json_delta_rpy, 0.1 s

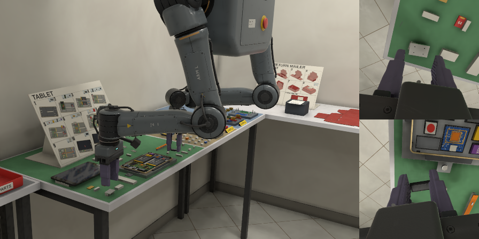R 277 -138 47, 0 0 -100, 95 31 0, 29. L 262 269 54, 0 0 -100, 17 -98 0, 40. Base. Camera -557 1192 583, 50 -83 -26, -85 -53 3

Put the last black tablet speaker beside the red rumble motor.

{"right": {"position": {"x": 1.0, "y": 11.2, "z": 1.4}, "rotation": {"roll": 0.0, "pitch": 0.0, "yaw": -3.2}, "grip": 0.29}}
